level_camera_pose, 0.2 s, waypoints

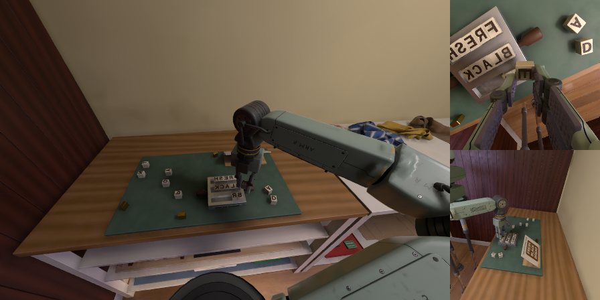R 65 407 330, 0 100 0, 92 0 -38, 23. Base. Camera 514, 0 62 79, 100 0 0
R516602332500600500592500462023 B500500500

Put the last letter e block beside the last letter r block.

R510602331500600500569500428000
